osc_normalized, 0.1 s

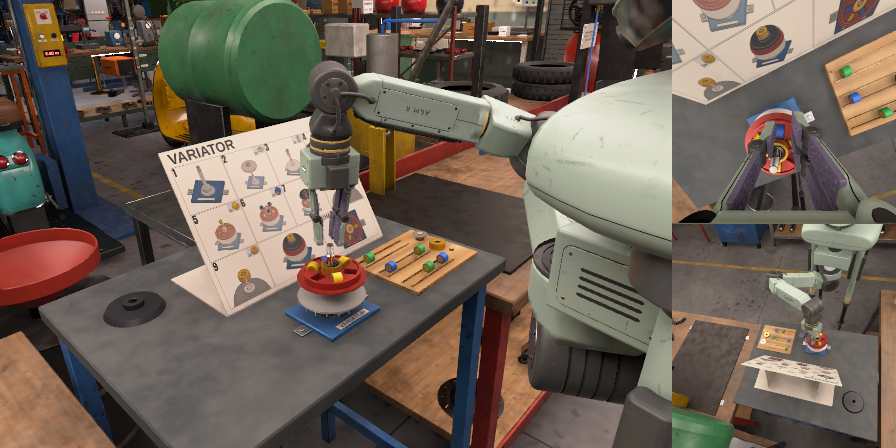R 661 43 131, 8 2 -100, -27 -96 -4, 19. Camera 11 487 500, 74 -53 -41, -59 -81 -3

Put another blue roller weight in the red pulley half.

[-0.020, -0.134, -0.015, -0.006, -0.145, 0.098, 0.68]
